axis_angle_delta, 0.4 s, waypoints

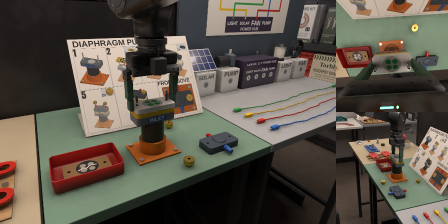R 281 529 141, 0 0 -100, 74 -67 0, 103. Camera -204 329 340, 87 29 -40, 32 -95 1

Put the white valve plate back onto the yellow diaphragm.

position: 0.0 0.1 -0.1; rotation: -0.05 0.99 -0.11 0.2; gripper: 11.0
